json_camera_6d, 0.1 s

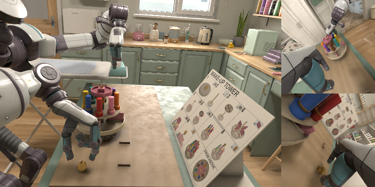R -179 185 661, -1 100 -6, 100 1 -3, 29, tips 23 22 154, 22 90 155, 8 54 93. L -126 -146 1045, -7 92 39, -17 -40 90, 19, tips 21 -30 153, 22 -85 155, 9 -55 93. Camera 1343, 7 -92 -39
{"right": {"position": [-0.179, 0.185, 0.661], "rotation": [0.029, 0.063, 0.998, 1.000, 0.009, -0.030], "gripper": 0.029, "thumb": [0.023, 0.022, 0.154], "index": [0.022, 0.090, 0.155], "middle": [0.008, 0.054, 0.093]}, "left": {"position": [-0.126, -0.146, 1.045], "rotation": [-0.983, 0.003, -0.183, -0.169, -0.401, 0.900], "gripper": 0.019, "thumb": [0.021, -0.030, 0.153], "index": [0.022, -0.085, 0.155], "middle": [0.009, -0.055, 0.093]}}

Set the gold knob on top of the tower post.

{"right": {"position": [-0.180, 0.187, 0.656], "rotation": [0.044, -0.170, 0.984, 0.999, 0.025, -0.041], "gripper": 0.025, "thumb": [0.021, 0.026, 0.154], "index": [0.022, 0.089, 0.155], "middle": [0.008, 0.054, 0.093]}, "left": {"position": [-0.127, -0.145, 1.045], "rotation": [-0.983, 0.002, -0.183, -0.168, -0.403, 0.900], "gripper": 0.020, "thumb": [0.021, -0.031, 0.153], "index": [0.022, -0.086, 0.155], "middle": [0.009, -0.055, 0.093]}}
